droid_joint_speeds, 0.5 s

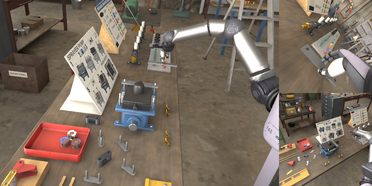R joints 159 39 -34 75 -60 -56 89, 356 -632 117, 1 0 -100, -30 -95 0, 19, tips 12 23 104, 19 55 105, 5 55 105, -8 37 47. Torso joints 697. Base. Camera 806 553 677, -23 -82 -52, -97 22 8

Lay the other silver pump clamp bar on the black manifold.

[-0.03, -0.37, 0.17, 0.09, 0.26, -0.23, 0.07, 0.94, 0.000, 0.000, 0.000, 0.000, 0.000, 0.000, 0.000, 0.000, 0.000, 0.000, 0.000, 0.000, 0.001, 0.000, 0.000, 0.000]
